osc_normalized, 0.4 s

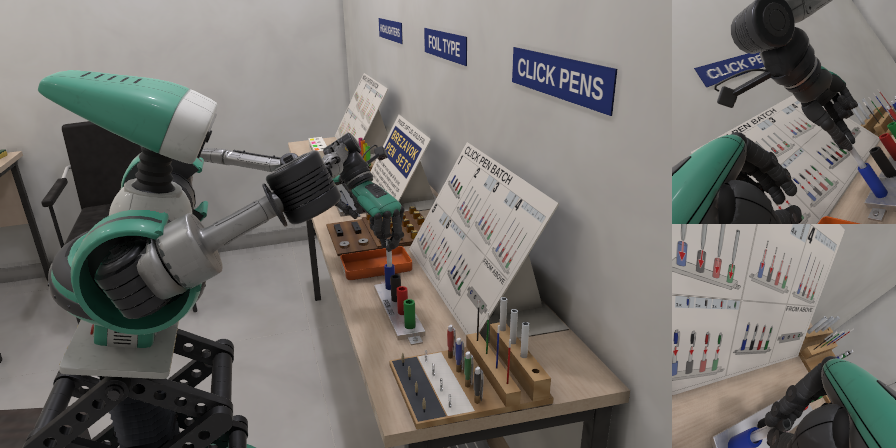R 540 34 921, 0 -7 -100, 57 -82 5, 0, tips 15 36 124, 25 49 125, 7 54 126, -10 41 60, -22 40 54. L 503 195 939, 44 -52 -74, -56 48 -67, 8, tips 15 -35 125, 21 -58 125, 4 -59 126, -12 -59 122, -28 -61 110. Base. Camera 301 -1034 1446, 11 91 -40, 98 -16 -8

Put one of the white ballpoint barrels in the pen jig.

[-0.003, 0.000, -0.049, 0.000, 0.000, 0.000, 1.00, 0.000, 0.000, 0.000, 0.000, 0.000, 0.000, 0.000, 0.000, 0.000, 0.000, 0.000, 0.000, 0.000, 0.000, 0.000, 0.000, 0.000, 0.000, 0.000, 0.000, 0.000, 0.83, 0.000, 0.000, 0.000, 0.000, 0.000, 0.000, 0.000, 0.000, 0.000, 0.000, 0.000, 0.000, 0.000, 0.000, 0.000, 0.000, 0.000, 0.000]
